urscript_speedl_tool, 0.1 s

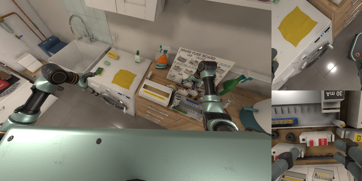R 423 637 386, 0 100 0, -91 0 42, 58, tips 0 -38 145, 12 37 147, -12 37 146. L -259 503 325, 33 88 34, 29 25 -92, 126, tips 0 75 145, 12 -74 147, -12 -74 147. Base. Camera 760, 0 87 49, 100 0 0

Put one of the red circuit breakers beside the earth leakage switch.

speedl(in_tool([0.002, 0.001, 0.028, 0.00, 0.00, 0.00]), a=5) # right
rq_move(138) # right
set_thumb([0.000, 0.000, 0.000]) # right
set_index([0.000, 0.000, 0.000]) # right
set_middle([0.000, 0.000, 0.000]) # right
speedl(in_tool([0.000, 0.000, 0.000, 0.00, 0.00, 0.00]), a=5) # left
rq_move(0) # left
set_thumb([0.000, 0.000, 0.000]) # left
set_index([0.000, 0.000, 0.000]) # left
set_middle([0.000, 0.000, 0.000]) # left
set_base([0.000, 0.000, 0.00])
